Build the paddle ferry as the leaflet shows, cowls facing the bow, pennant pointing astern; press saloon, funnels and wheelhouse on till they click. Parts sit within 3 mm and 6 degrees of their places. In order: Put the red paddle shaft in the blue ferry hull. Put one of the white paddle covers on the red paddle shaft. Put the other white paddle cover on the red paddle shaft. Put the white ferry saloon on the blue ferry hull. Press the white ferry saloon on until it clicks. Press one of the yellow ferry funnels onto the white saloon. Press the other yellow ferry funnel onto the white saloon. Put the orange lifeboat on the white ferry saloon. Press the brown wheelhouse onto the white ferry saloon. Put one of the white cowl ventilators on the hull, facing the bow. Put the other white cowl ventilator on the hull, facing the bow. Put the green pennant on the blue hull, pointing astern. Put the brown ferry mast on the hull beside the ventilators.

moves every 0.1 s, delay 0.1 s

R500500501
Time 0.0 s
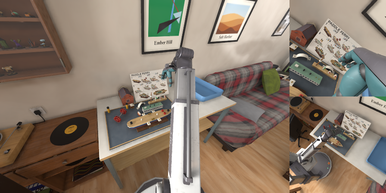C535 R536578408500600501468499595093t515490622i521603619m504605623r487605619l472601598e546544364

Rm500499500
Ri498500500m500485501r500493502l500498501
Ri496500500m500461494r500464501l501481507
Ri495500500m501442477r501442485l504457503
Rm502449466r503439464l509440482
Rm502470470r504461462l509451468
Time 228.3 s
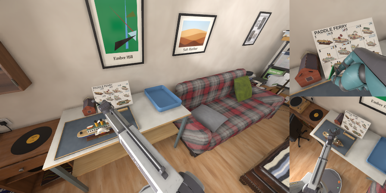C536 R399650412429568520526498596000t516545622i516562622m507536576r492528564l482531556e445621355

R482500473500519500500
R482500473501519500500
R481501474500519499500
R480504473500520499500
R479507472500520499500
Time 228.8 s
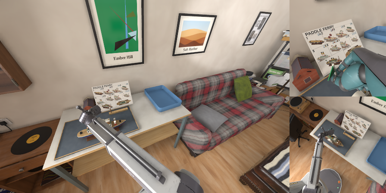C536 R389650398441568543558498582000t516545622i516562622m507537576r492528564l482531556e423622337

R477512469500519499500
R475517466500519499500
R473522464500519499500
R472527463499518499500
R473529464499517500500
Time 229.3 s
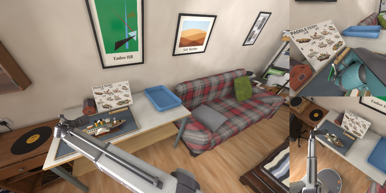C536 R378657382458568561580496559000t516545622i516562622m507537576r492528564l482531556e401627323

R476528468499516500500
R484525480499511499500t501510496
R493521491499505499500
R499513499
hold
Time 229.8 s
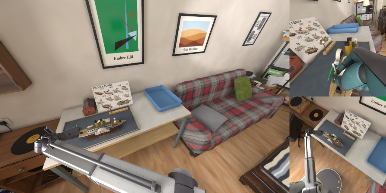C536 R368671368474568568592496540000t516545622i516562622m507536576r492528564l482531556e381640313

hold
R501500501499500500500
hold
R501501501499500501500
R500503502
R500504502499500501500
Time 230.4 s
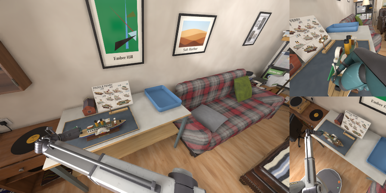C536 R368671368473569568592497540000t516545622i516562622m507536576r492528564l482531556e382640314

R500504502499500501500
hold
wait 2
R501500501
R502501501500499501500
hold
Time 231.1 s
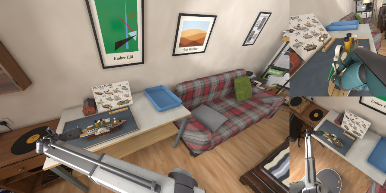C536 R368673368472569567592498540000t516545622i516562622m507536576r492528564l482531556e382641314

R501501501
R500502502
R501502501
R501502501
hold
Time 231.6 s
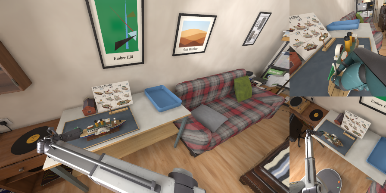C536 R368674368471569567591499541000t516545622i516562622m507536576r492528564l482531556e383642314

R501502501
R501504501
R501505501
R500504501
R500504501
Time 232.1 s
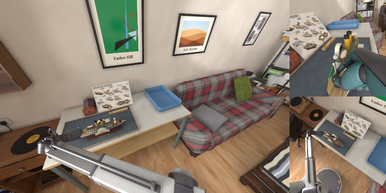C536 R368676368471569567591499541000t516545622i516562622m507536576r492528564l482531556e382643314

R501504501
R501503501
hold
hold
Rt500508497i501494499m500499498
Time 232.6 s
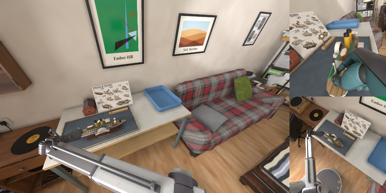C536 R368677368471569567591499541000t516545622i516562622m507536576r492528564l482531556e382645314

Rt500503499i500498500m500500499r500500499
Rt500499500i500501500m500500501r500499500l500499500
Rm501500500r499500500l499500500
Rt500499500m500499500r500501500l500501500
Rt500499500i500501500m500500499r500501500l501501500
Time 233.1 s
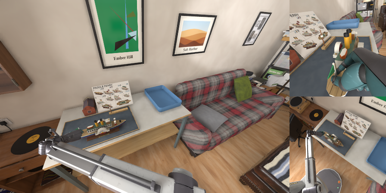C536 R368677368471569567591499541000t517543623i516563622m507537577r491528564l482531556e382644314

Rt500497500i500503500l501500500
Rt500497500i500504500
Rt499495500i500505500m500500503r500500503l500499504
Rt499492499i500505500m500500507r500499506l501499507
Rt499490499m500500508r500501509l500500506
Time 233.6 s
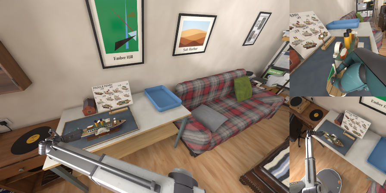C536 R368677368471569567591499541000t516539623i516568623m507536577r492529566l482531558e382645314

Ri499502500m500500504l500501508
Rt499495500m499500502l500502506
Ri500499500m499500502r499502505l500502507
Rr500501503l500501502
Ri500498500r500501503l500501502
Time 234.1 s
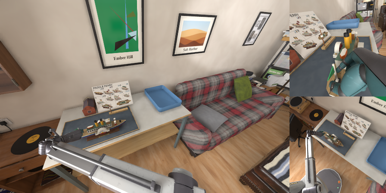C536 R368677368471569567591499541008t515530622i515570623m506536584r491531576l482532568e382644314

Ri500498500m500500502l500500502
Ri500497500
Ri500497500
hold
R502494499
R504485495
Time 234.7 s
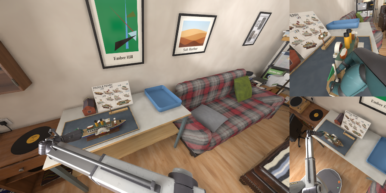C536 R368677368471569567591499541006t515530622i515566623m506536587r492531578l482532570e383644314

R506475493
R509467495
R514464507500499500500
R519466522499497500500t500499500
R524476534499496500500
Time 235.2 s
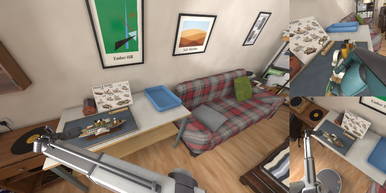C536 R373662368470569566591499542006t515530622i515566623m506536587r492531578l482532570e390629315

R528489540498496499500
R531497543498496499500
R531499544498496499500
R531499544498496499500
R531500544499495499500
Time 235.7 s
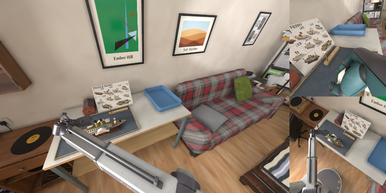C536 R388657389467572561587499549007t515529622i515566623m506536587r492531578l482532570e406625334

R532500543499495500500
R532500543498496500500i500501500
R531499543498496499500
R531500543498495499500
R530504542498495499500
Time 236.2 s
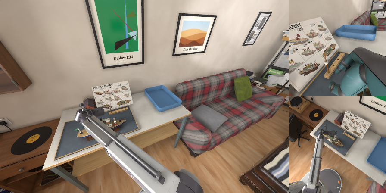C536 R404657412463574555583500556008t515529622i515566623m506536587r492531578l482532570e424624354

R529511539499496499500
R525519534499497499500
R520528528499498500500t500499500i499502500
R514529520499499500500i499500500
R509524512500499500500
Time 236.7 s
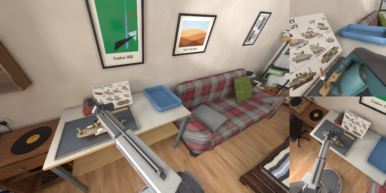C536 R417667430460576551579500562008t515529622i515567623m506536587r492531578l482532570e435633368

R506514506
R503505502
hold
R500500500
hold
R498503504
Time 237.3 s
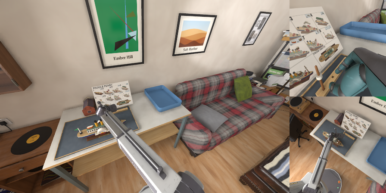C536 R418672432460576551578500562009t515528622i515567623m506536587r492531578l482532570e436636369

R494508508
R490512512499500500500
R488514514
R489514514
R490513513
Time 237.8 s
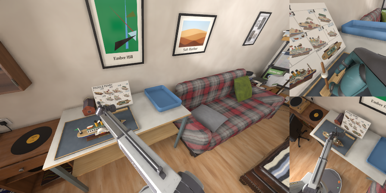C536 R414678437460577550578500562009t515528622i515567623m506536587r492531578l482532570e431641375

R492511512
R494509509
R497505505
hold
R501500501t500501500
